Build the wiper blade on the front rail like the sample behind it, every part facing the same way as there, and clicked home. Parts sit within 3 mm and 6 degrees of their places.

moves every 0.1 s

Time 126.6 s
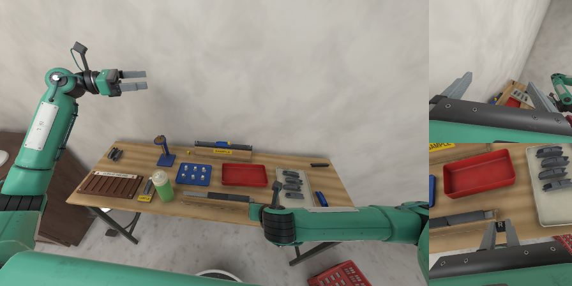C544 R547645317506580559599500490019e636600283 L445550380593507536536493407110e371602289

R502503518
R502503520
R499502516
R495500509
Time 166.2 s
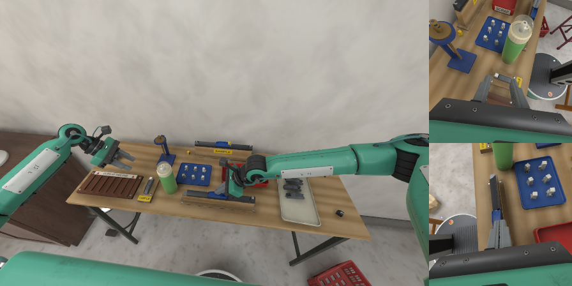C544 R505644329441581506509499600000e622566308 L417628349564576505509499400038e356600257

R501494495
hold
hold
hold
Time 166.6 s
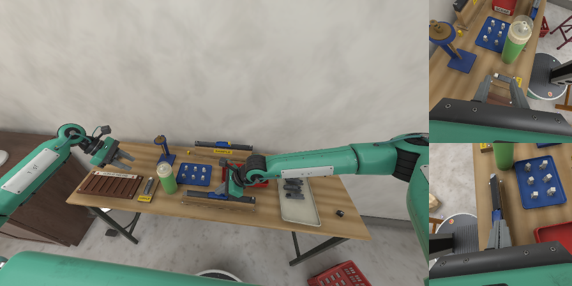C544 R505643328442581505509500600000e622566308 L417627349564576505509500400038e356600257

hold
R501497498499500500510
R501499499499500500508
R502502501
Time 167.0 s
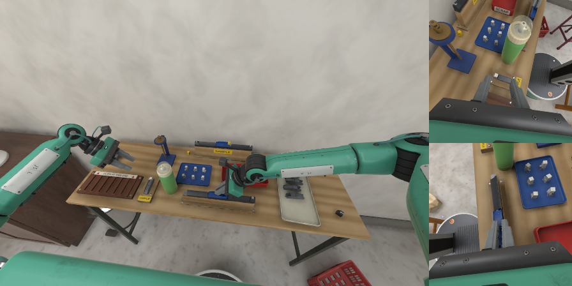C544 R505643329442581505509500600007e622565309 L417627349564576505509500400038e356600257

R501503503
R501502503
R501500502
R501498501
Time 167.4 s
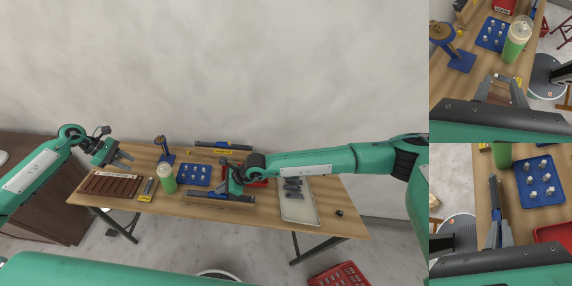C544 R505644330442581504509501600007e622566309 L417628349564576505509500400038e356600257

R501496500
R501494499
R501493499
R500491498
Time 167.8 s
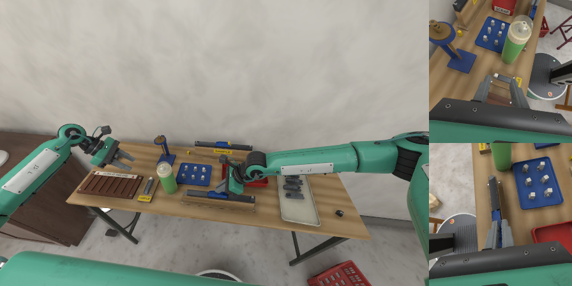C544 R505642331442581505509500600007e622565309 L417627349564576505509500400038e356600257

R500490498
hold
R501497499
hold
hold
